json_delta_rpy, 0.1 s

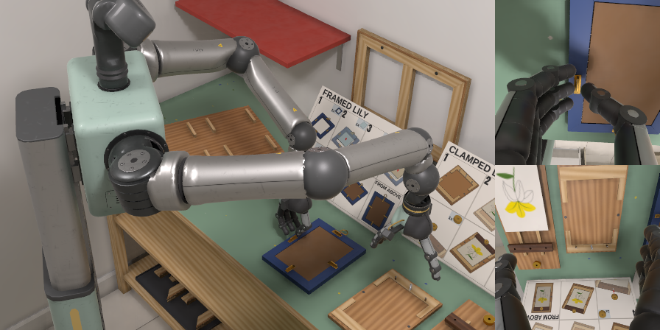R 660 -273 234, -1 0 -100, -47 88 0, 126, tips 0 -82 141, 23 80 144, 0 80 143, -23 79 144. L 504 75 52, 0 0 -100, 45 -89 0, 6, tips 0 13 145, 23 -11 147, 0 -11 147, -23 -11 147. Base. Camera -1 -1373 1443, 20 77 -61, 97 -25 -1

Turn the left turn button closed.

{"left": {"position": {"x": -1.0, "y": -0.9, "z": -2.9}, "rotation": {"roll": 0.0, "pitch": 0.2, "yaw": 0.8}}}
